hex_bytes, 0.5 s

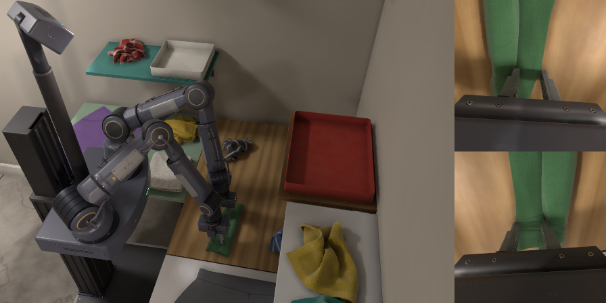R -69 1389 934, 7 100 -1, 97 -7 -22, 36. L -41 1390 1058, 7 100 -2, -97 7 22, 35. Base. Camera 2154, -1 70 72, 100 2 0

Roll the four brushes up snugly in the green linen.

800800800800800800AB58067C87978408057FFC4D800800800
